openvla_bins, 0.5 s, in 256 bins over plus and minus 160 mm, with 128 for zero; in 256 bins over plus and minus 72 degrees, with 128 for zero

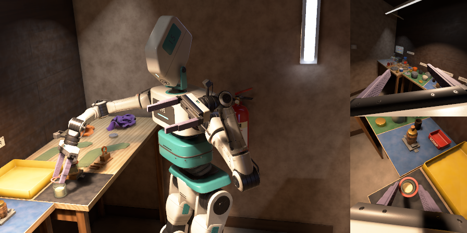R -536 284 1852, -32 95 3, -60 -23 76, 67. L -54 7 1372, -88 26 -39, -47 -52 71, 128. Base. Camera 921, -6 -95 -32

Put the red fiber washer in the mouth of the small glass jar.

128 140 132 127 128 129 127 128 128 128 128 128 128 255 128 128 128
